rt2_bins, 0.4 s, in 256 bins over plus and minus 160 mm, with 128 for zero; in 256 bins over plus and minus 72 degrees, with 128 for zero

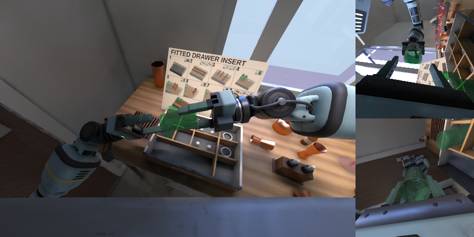R 396 -23 232, 0 96 -27, 0 -27 -96, 61. L 399 68 202, 0 -97 26, 26 -25 -93, 82. Base. Head 0 52. Camera 194 0 493, 62 0 -79, 0 -100 0

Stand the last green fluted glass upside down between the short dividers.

0 127 130 128 129 128 128 136 128 128 128 128 128 128 65 128 128 128 128 128
